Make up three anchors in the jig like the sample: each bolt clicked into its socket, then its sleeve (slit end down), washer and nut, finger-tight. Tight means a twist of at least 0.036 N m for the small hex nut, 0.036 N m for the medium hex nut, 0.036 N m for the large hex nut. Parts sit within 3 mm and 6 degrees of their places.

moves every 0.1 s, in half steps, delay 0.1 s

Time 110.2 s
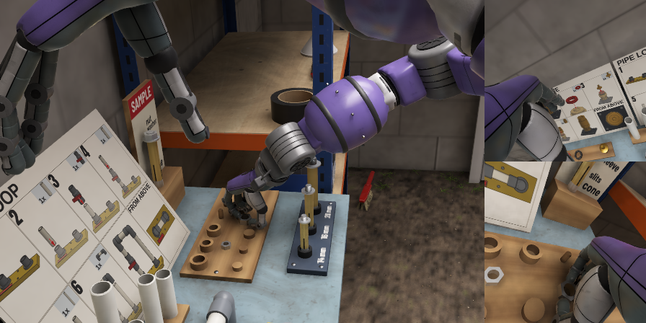C527 R494644478498600501429497570013t517527606i517566608m506543574r490540566e581565470 L477531338500600500600500508096t515512623i521394624m504394625r487393622e547515289

Rt500503500i500497500
Rt500500499i500498499
Rt500502498i501496498m500500497r500500497
Rt500503498
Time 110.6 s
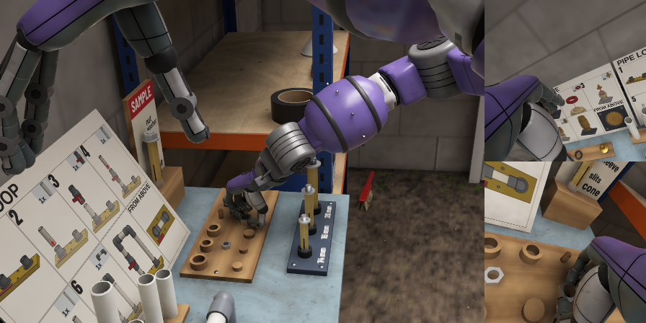C527 R494644478498600501429497570011t517527606i518563608m506543574r490540566e581565470 L477531338500600500600500508096t515512623i521394624m504394625r487393622e547515289

Rt501505499i501495498m500500497r500500497
Rm500500497r500500497
Rm500500497
Rt500504498m500500497r500500497
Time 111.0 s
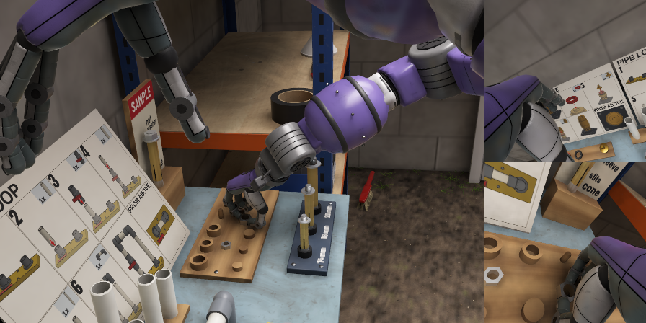C527 R494644478498600501429497570010t518528607i518563608m507543569r490541562e581565470 L477531338500600500600500508096t515512623i521394624m504394625r487393622e547515289

Ri501494498m500500497r500500497
R500496500
R503478501502498499500m500500497r500501497
R505456502500496500500
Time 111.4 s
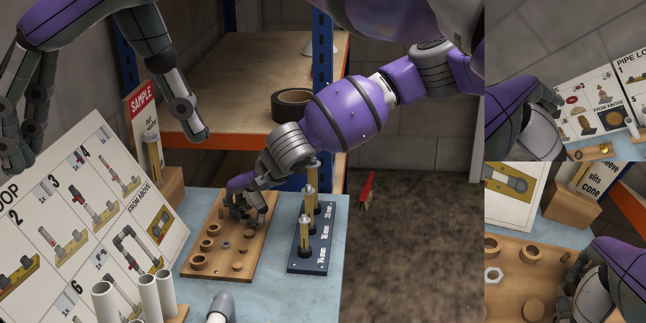C527 R494643478498600501428497570010t518529607i518564608m507543566r490541558e581565470 L477531338500600500600500508096t515512623i521394624m504394625r487393622e547515289

R521434505500492500500
R538422507500488500500m500501498r500501499
R555422509500486500500
R568428511499486498500
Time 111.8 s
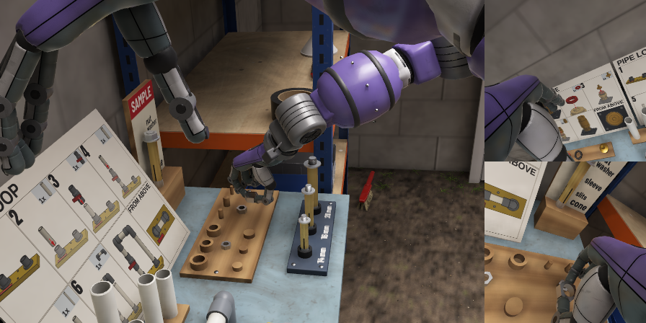C527 R499629479497600502424497565010t518529607i518564608m507544563r490542556e588558473 L477531338500600500600500508096t515512623i521394624m504394625r487393622e547515289

R576436513499486498500
R581440515499486498500e592444506
R583450514499488498500
R580458513497488499500
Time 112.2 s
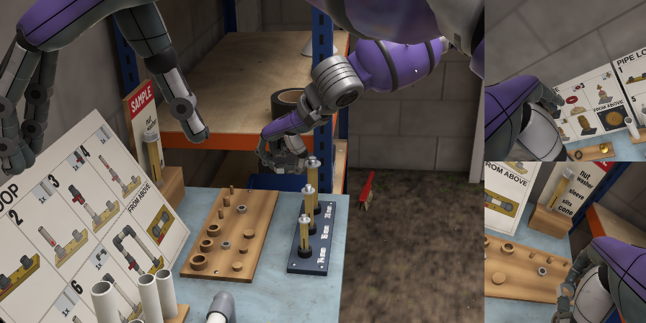C527 R514616482498600502418497557010t518529607i518564608m507544563r490542556e605546476 L477531338500600500600500508096t515512623i521394624m504394625r487393622e547515289

R570474512497490499500
R548490508500492500500
R525498504
R508502502
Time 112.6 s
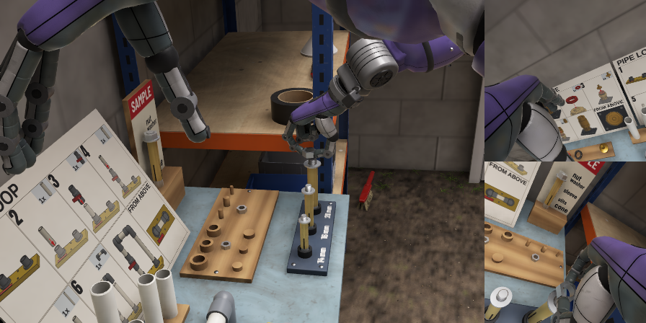C527 R527611484497600502415497552010t518529607i518564608m507544563r490542556e619538474 L478531338500600500600500508096t515512623i521394624m504394625r487393622e547515289

hold
R500500500499500498500
hold
hold
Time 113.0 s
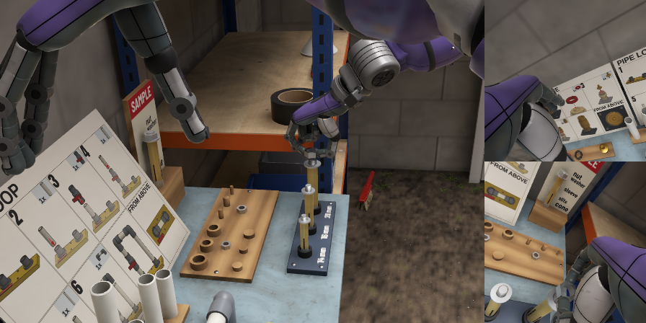C527 R527612484498600501414498552010t518529607i518564608m507544563r490542556e620537474 L477531338500600500600500508096t515512623i521394624m504394625r487393622e547516289

R500504500
R500506500
R503506501
R502506499
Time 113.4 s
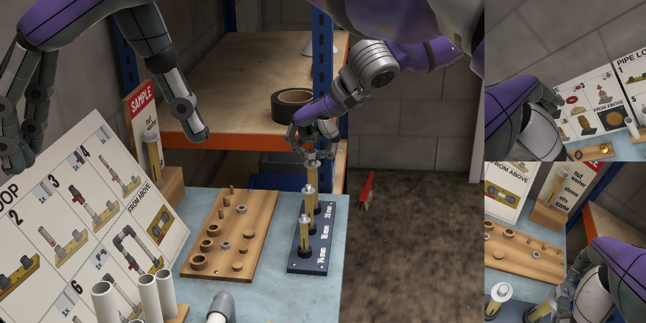C527 R527612484498600501414498552010t518529607i518564608m507544563r490542556e620537474 L477531338500600500600500508096t515512623i521394624m504394625r487393622e547515289

R500504500
R500504500500502500500
R500502500500516500500
R500502500500530500500
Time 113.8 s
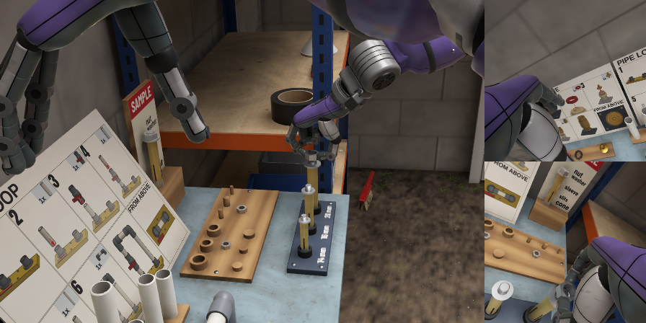C527 R528613484498600501415498553010t518529607i518564608m507544563r490542556e620537474 L478531338500600500600500508096t515512623i521394624m504394625r487393622e547515289

R500502500500538500500
R500502500500540500500e482520505
R500502500500540500500
R500502500500540500500
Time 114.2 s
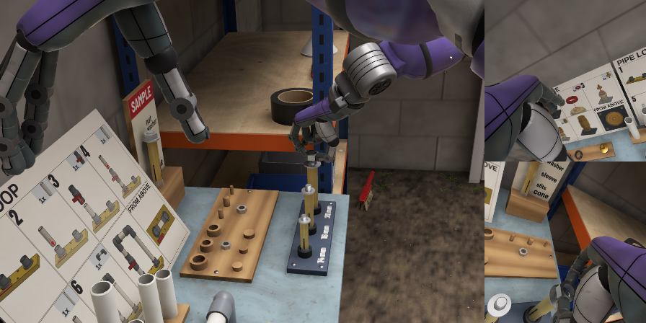C527 R528613484498600502432498574010t518529607i518564608m507544563r490542556e617540475 L477531338500600500600500508096t515512623i521394624m504394625r487393622e547516289

R500502500500538500500
R500502500500538500500
R500502500500538500500
R500502500500536500500t500502499i501495498r500501500
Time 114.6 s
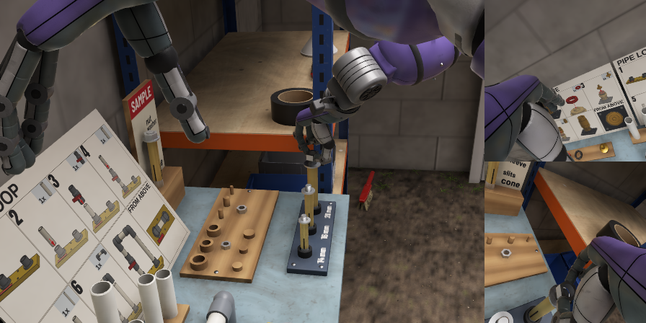C527 R528613484498600502455497589010t518529607i518564608m507544563r490542556e612543475 L478531338500600500600500508096t515512623i521394624m504394625r487393622e547516289

R500500500502524499500t500501499i500498499r500501500
Rt500499500i500501500r500499500
R498498501t500498500r500499500
R500496500499498498500t500498500i500502500
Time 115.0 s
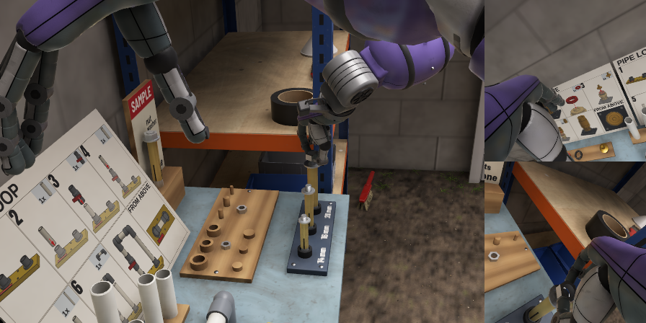C527 R528613484499600503468497595011t518528607i518565609m507544563r490542556e608545476 L477531338500600500600500508096t515512623i521394624m504394625r487393622e547516289

R500492500497484499500t500497500i500503500
R500490500495470498500t499494500i499507499m500500502r500500502
R503488494496462497500t497490501i498511499m500499506r500499505
R506486490497460499500t497487506i498514504m500500507r500499505e537486496
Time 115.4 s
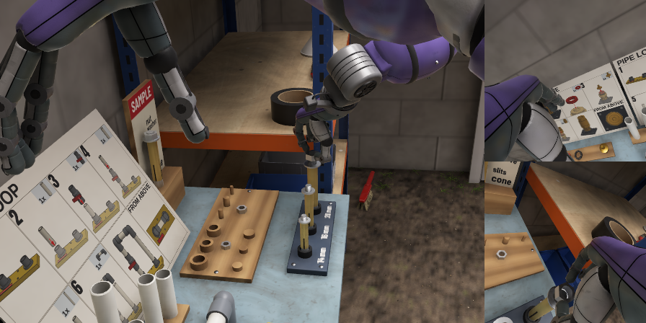C527 R528611484500600500455500589019t517523607i517570608m507544564r490542557e611543476 L477531338500600500600500508096t515512623i521394624m504394625r487393622e547516289

R510488485498460501500t498486512i498516513m500500506r500499506
R514490483498460501500t500486515i499514516m500500506r500499505
R514494488500462500500t501490511r500499504
R511496494501464502500t501496505i500503504
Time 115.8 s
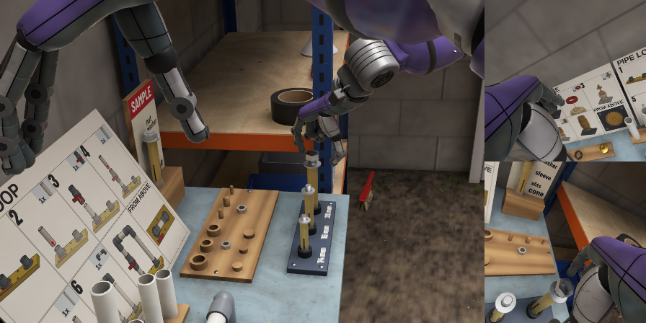C527 R530609481500600500432500573047t515505621i515590623m507544572r490540564e618540474 L477531338500600500600500508096t515512623i521394624m504394625r487393622e547516289

R506500499500476500500t501500501i500501501r500500501
Rt501499501
R500500500
Rt499499500
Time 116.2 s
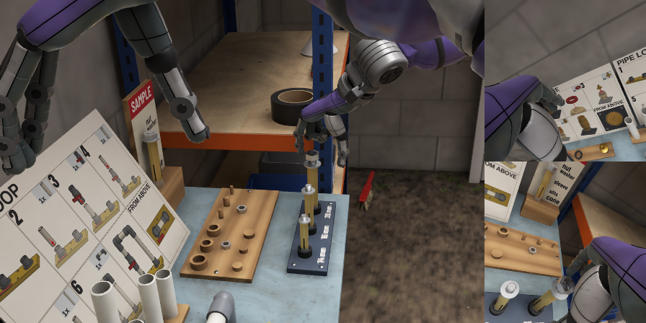C527 R531609480500600500422500563050t516502624i515592625m507544574r490540566e622537473 L477531338500600500600500508096t515512623i521394624m504394625r487393622e547516289

R504500500
R521502505
R537502505
R542502498e537488489
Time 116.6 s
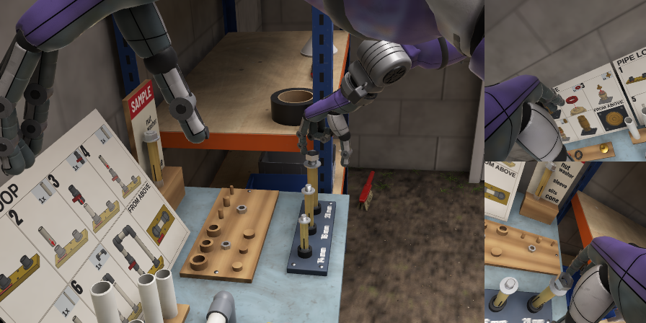C527 R534609481500600500422500563050t516502624i515592625m507544574r490540566e624536473 L477531338500600500600500508096t515512623i521394624m504394625r487393622e547516289

R535500485e534494491
R523500471
R510502465i501498501
R492502465
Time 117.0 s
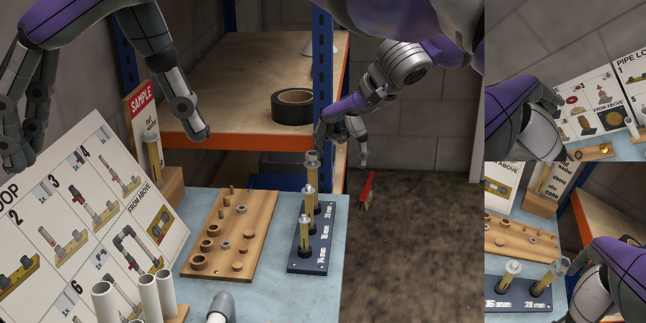C527 R541609477500600500423500564051t515502624i513592625m507544574r490540566e630534471 L478531338500600500600500508096t515512623i521394624m504394625r487393622e547515289

R479500470
R468500483i502502500
R465502499
R467502514i501504499
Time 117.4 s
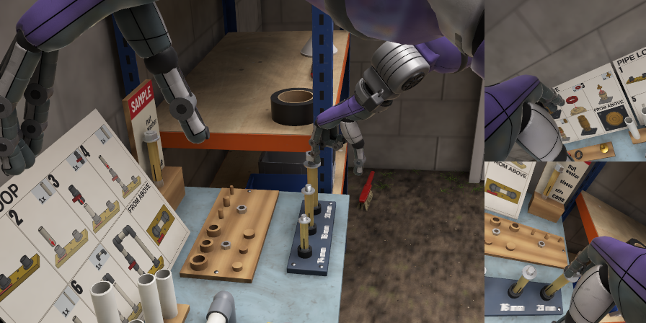C527 R536609472500600500422500563048t515502624i516588626m507544574r490540566e627536472 L477531338500600500600500508096t515512623i521394624m504394625r487393622e547515289

R477502524i500504499
R492500532i499504499
R506500536
R520500528i498501500
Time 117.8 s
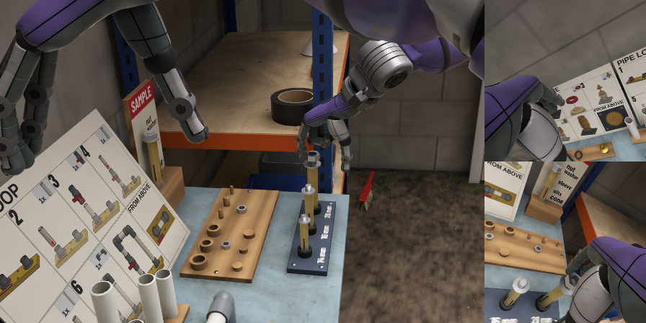C527 R533610477500600500422500563051t515502624i517594625m507544574r490540566e623537473 L477531338500600500600500508096t515512623i521394624m504394625r487393622e547515289

R529500516i498499500
R534500500e534492491
R533500486i500497500
R521500472i500497501
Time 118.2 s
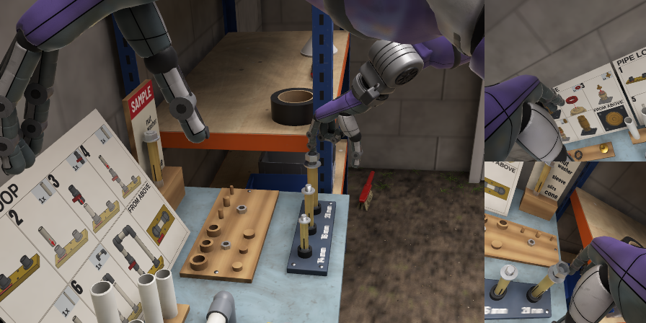C527 R538610480500600500423500563052t515502624i514595625m507544574r490540566e628535472 L477531338500600500600500508096t515512623i521394624m504394625r487393622e547515289

R509502466i501496501
R491502466
R476500472
R467500486i502502500
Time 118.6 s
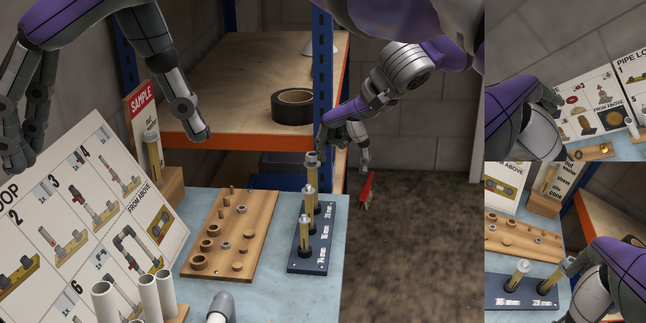C527 R539610473500600500423500563049t515502624i514589626m507544574r490540566e629535471 L478531338500600500600500508096t515512623i521394624m504394625r487393622e547515289

R465502499
R469502515i501505499
R479502528i500504499
R494500535i499504499
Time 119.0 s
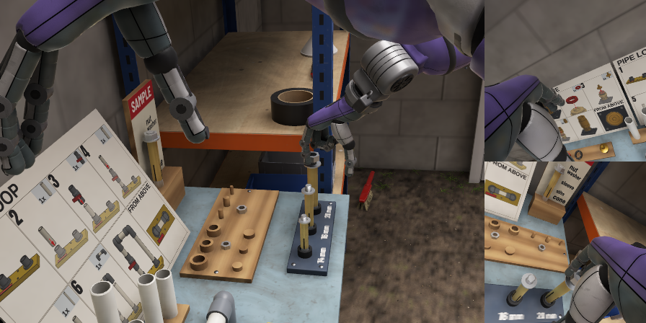C527 R533610474500600500422500563050t515502624i516590626m507544574r490540566e623537473 L477531338500600500600500508096t515512623i521394624m504394625r487393622e547515289

R508500535
R523500526e524494494
R533500514i499499500e532492492
R533500498i499498501
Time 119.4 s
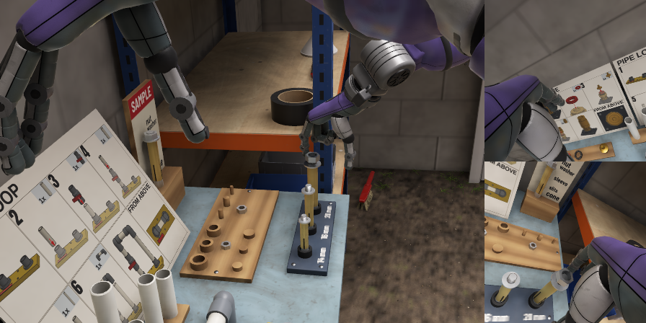C527 R535610480500600500422500563052t515502624i515595625m507544574r490540566e625537473 L477531338500600500600500508096t515512623i521394624m504394625r487393622e547515289

R530500484i499497501
R519502472i500496501
R506502465
R488502466i502497500
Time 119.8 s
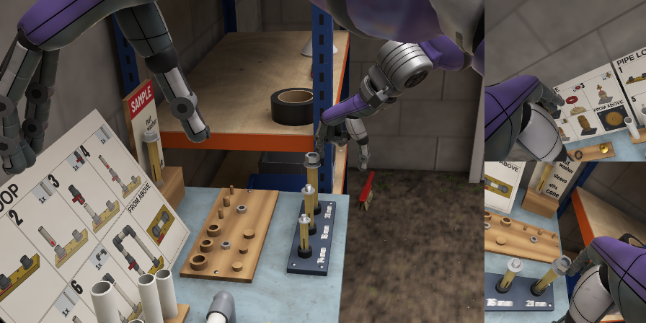C527 R541610477500600500423500563050t515502624i513591625m507544574r490540566e630535471 L478531338500600500600500508096t515512623i521394624m504394625r487393622e547515289

R474500473i502500500
R465500487
R467502502i501503500
R471502518i500505500
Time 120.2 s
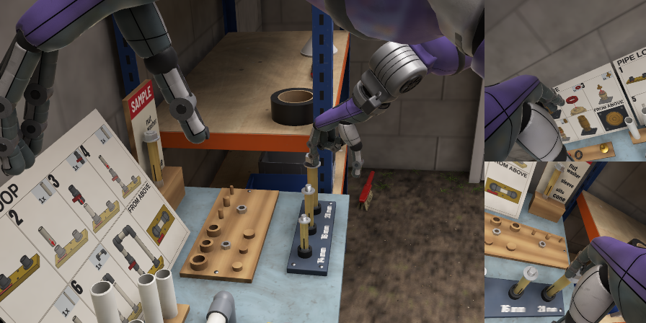C527 R536610472500600500422500563048t515502624i516588626m507544574r490540566e626536473 L477531338500600500600500508096t515512623i521394624m504394625r487393622e547515289

R480500529i500505499
R496500534i499504499
R511500533e514502497
R525500525e526496493
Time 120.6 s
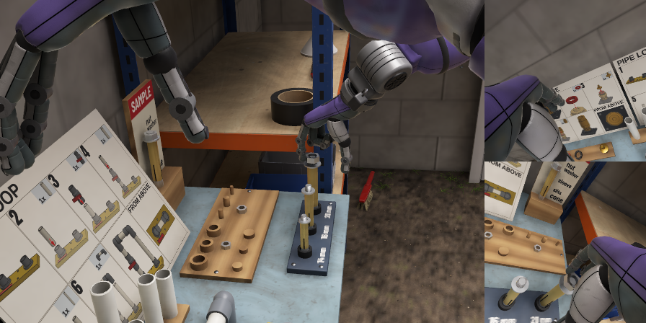C527 R533611478500600500422500563051t515502624i516594625m507544574r490540566e622537473 L477531338500600500600500508096t515512623i521394624m504394625r487393622e547515289

R532500512i499499500
R534502495
R529500482i499497501
R518500470
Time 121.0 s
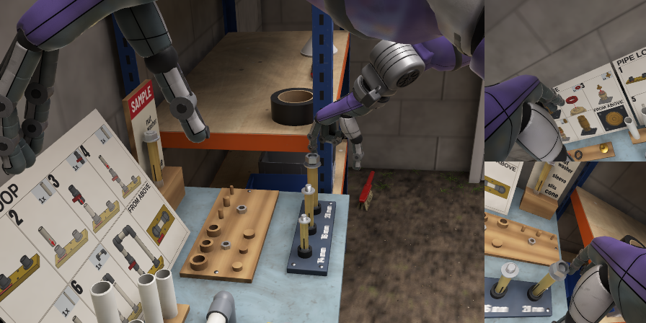C527 R539611480500600500423500563052t515502624i514595625m507544574r490540566e628536472 L478531338500600500600500508096t515512623i521394624m504394625r487393622e547516289

R503500464i501496501
R486502467
R472502474
R466502489i502502500
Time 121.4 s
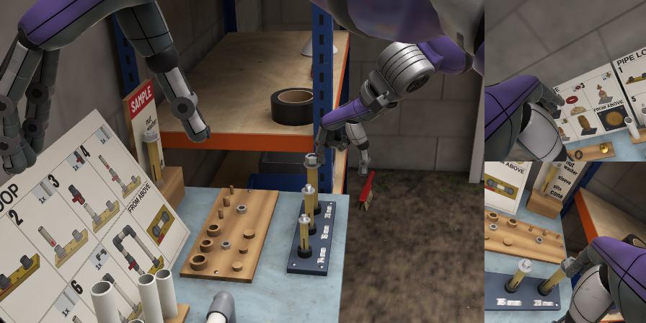C527 R539611473500600500423500563049t515502624i514589626m507544574r490540566e628535472 L478531338500600500600500508096t515512623i521394624m504394625r487393622e547516289

R466500505i501503500
R472500520i501504499
R482502530i500504499
R499502535i499504499
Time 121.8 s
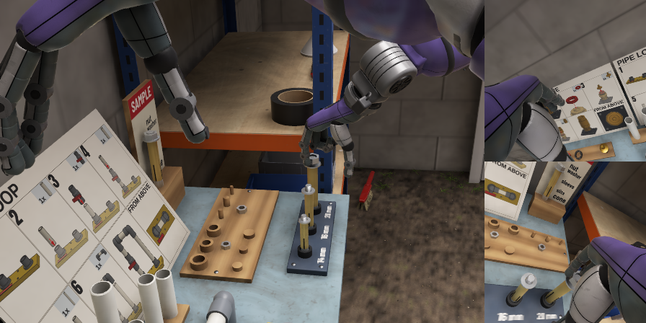C527 R533611475500600500422500563050t515502624i517590626m507544574r490540566e623538473 L477531338500600500600500508096t515512623i521394624m504394625r487393622e547516289

R513500532e514498497
R526500522i498500500e524494494
R534500511e532490492
R533502493i499498500
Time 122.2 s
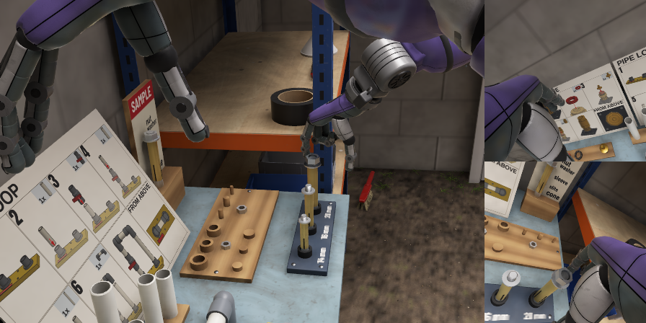C527 R536611480500600500422500563052t515502624i515595625m507544574r490540566e625537473 L477531338500600500600500508096t515512623i521394624m504394625r487393622e547515289

R528500480i500497501
R515500469i501496501
R501500465
R483500468
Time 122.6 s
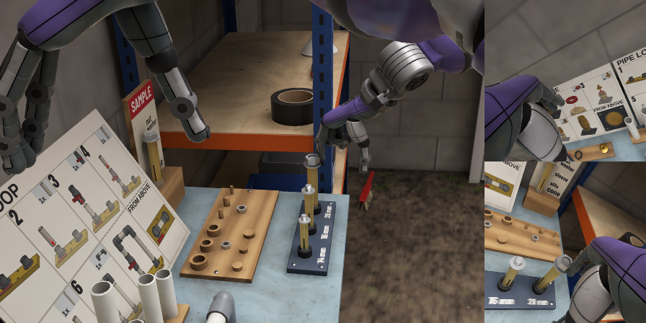C527 R541611476500600500423500564050t515502624i514591626m507544574r490540566e630535471 L478531338500600500600500508096t515512623i521394624m504394625r487393622e547515289

R470500475
R466502491i501502500
R465502508i501503499
R474500523i500504499
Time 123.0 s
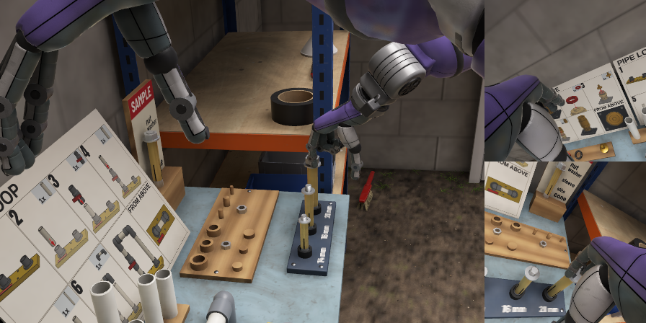C527 R535611472500600500422500563049t515502624i516589626m507544574r490540566e625537473 L477531338500600500600500508096t515512623i521394624m504394625r487393622e547515289

R485500531i500504499
R500500534i499504500
R516500533e518498495
R528500521
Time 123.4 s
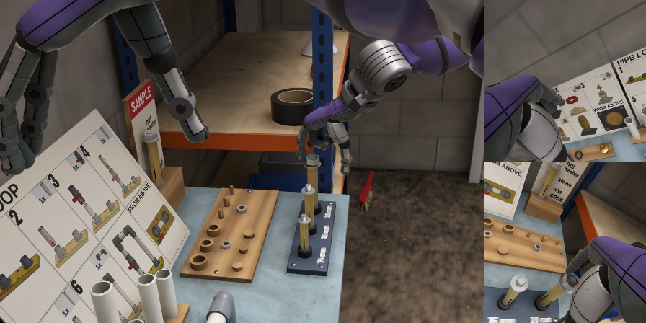C527 R533612478500600500422500563052t515502624i516594625m507544574r490540566e622538474 L477531338500600500600500508096t515512623i521394624m504394625r487393622e547515289

R533500507i499498500
R534500491i499497500
R527500478i499496500
R512500468
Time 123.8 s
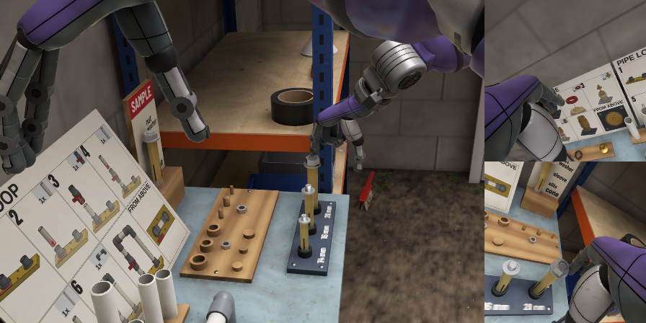C527 R539612479500600500423500563051t515502624i514594625m507544574r490540566e628536472 L478531338500600500600500508096t515512623i521394624m504394625r487393622e547516289

R501500465i501497500
R494500476
Ri502501500
hold
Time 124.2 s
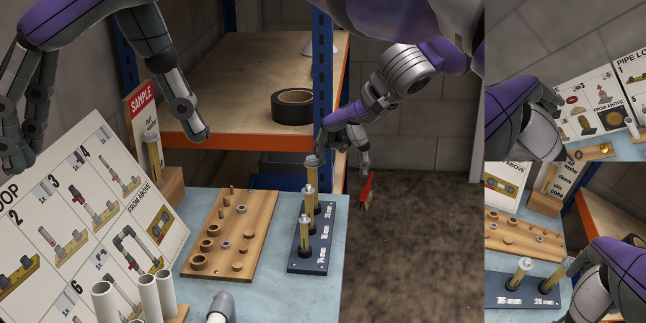C527 R540612474500600500423500563049t515502624i514589625m507544574r490540566e629536471 L477531338500600500600500508096t515512623i521394624m504394625r487393622e547516289

R501500502i501502501
Ri501503501
hold
R497500499
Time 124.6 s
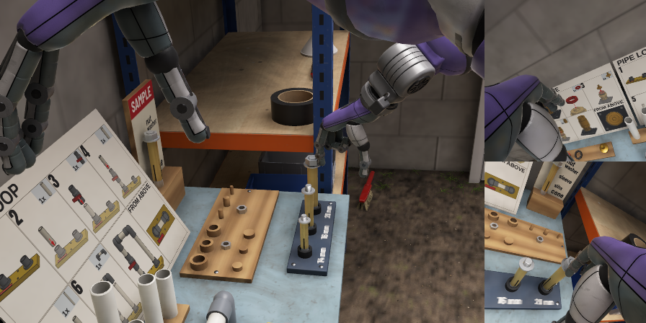C527 R540612474500600500422500563049t515502624i516590626m507544574r490540566e629536471 L478531338500600500600500508096t515512623i521394624m504394625r487393622e547516289

R494500497i500503499
R490500494i499503499
R490500494i499504499
R488500495
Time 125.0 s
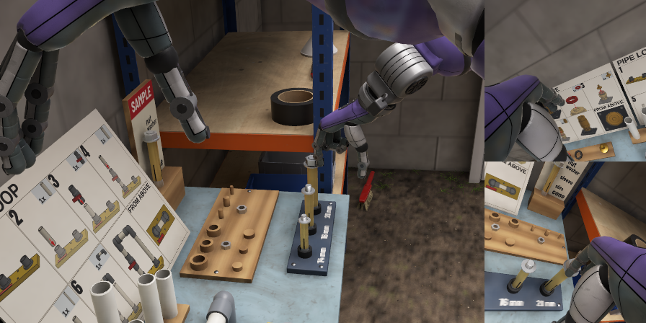C527 R539612473500600500422500563049t515502624i515590626m507544574r490540566e628536472 L478531338500600500600500508096t515512623i521394624m504394625r487393622e547516289

R486500496i500505499
R486500499i500506499
R487500501
R489500504i499506499
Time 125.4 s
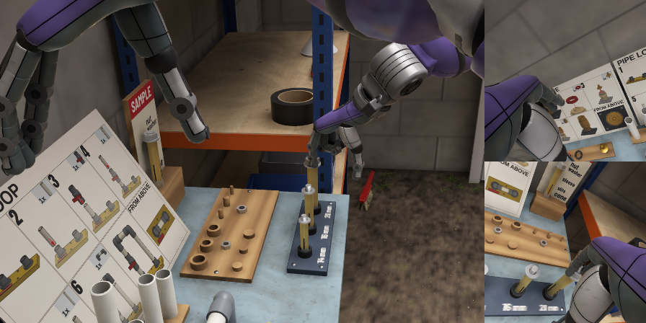C527 R536612472500600500422500563050t515502624i516591626m507544574r490540566e625537473 L477531338500600500600500508096t515512623i521394624m504394625r487393622e547516289

R489500506
R489500506
R490500508i498502499
R491500509
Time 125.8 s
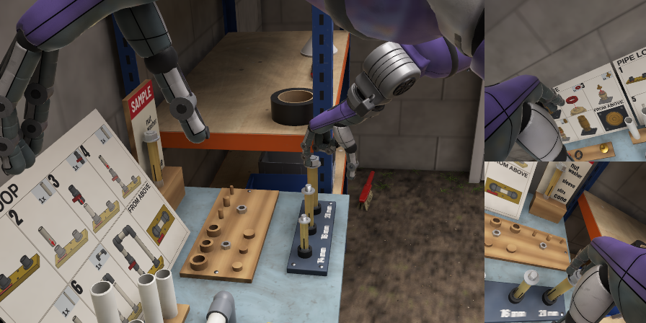C527 R534611473500600500422500563052t515502624i516595625m507544574r490540566e623538473 L477531338500600500600500508096t515512623i521394624m504394625r487393622e547516289

R492500511i499499500
R494500510i499499500
R497500511i499498500
R497500511i499498500
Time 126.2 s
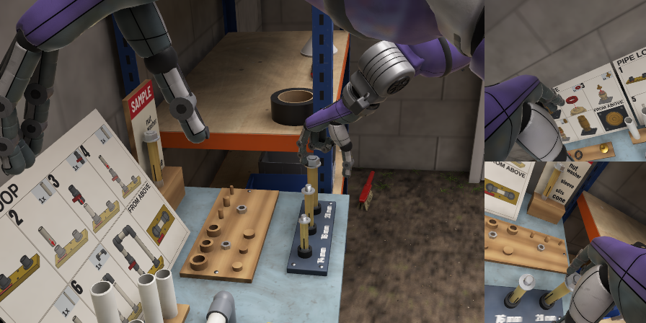C527 R532611475500600500422500563052t515502624i515594625m507544574r490540566e622538474 L477531338500600500600500508096t515512623i521394624m504394625r487393622e547516289

R500500512
R502500512i500498501
R504500511i500497501e509502500
R504500511e504506500
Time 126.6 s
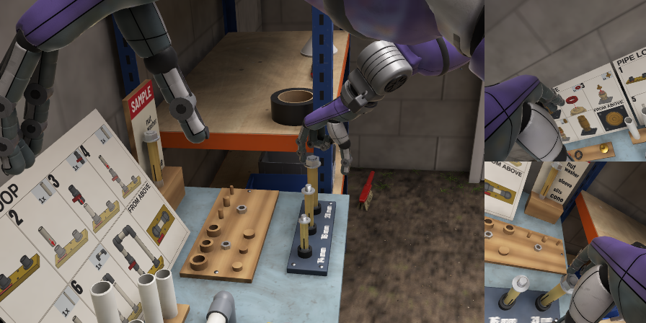C527 R532611477500600500422500563051t515502624i514594625m507544574r490540566e622538473 L477531338500600500600500508096t515512623i521394624m504394625r487393622e547516289

R506500511
R508500510
R509502509i500497500
R511500508
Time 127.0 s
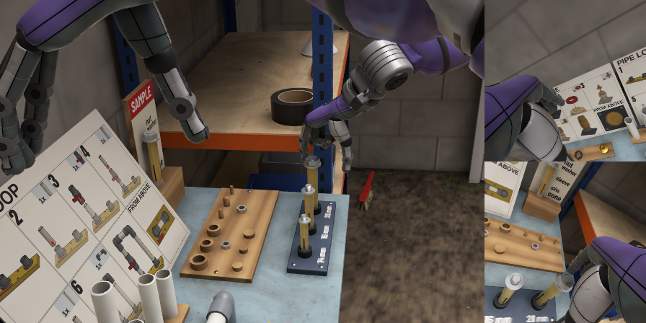C527 R533611479500600500422500563051t515502624i515593625m507544574r490540566e624538473 L477531338500600500600500508096t515512623i521394624m504394625r487393622e547515289

R512500505
R513500502i500496501
R512500500
R513500499
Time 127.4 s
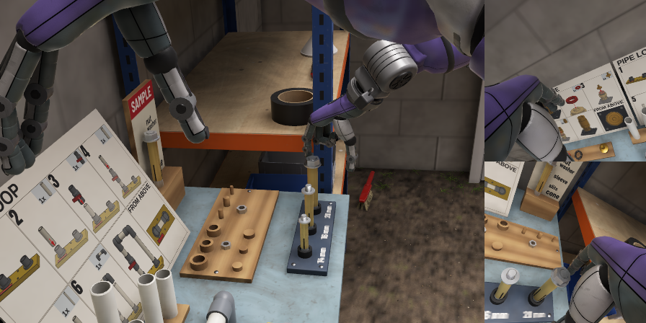C527 R536612480500600500422500563051t515502624i514594625m507544574r490540566e625537473 L477531338500600500600500508096t515512623i521394624m504394625r487393622e547515289

R512500500i501494501
R509498504
R505500504
R502500504i501499500
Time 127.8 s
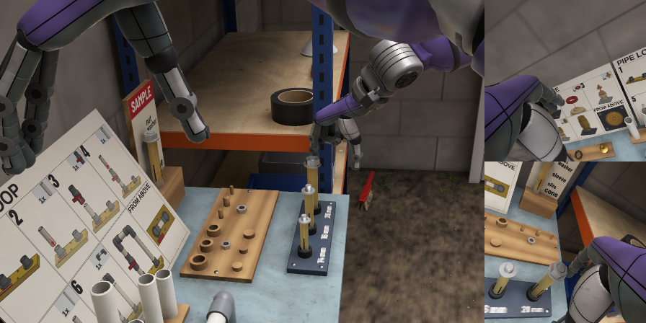C527 R538611481500600500422500563049t515502624i515589626m507544574r490540566e628536472 L478531338500600500600500508096t515512623i521394624m504394625r487393622e547515289

Ri500502499
Ri500503499
Ri500502499
R499496503t500504496i500495492
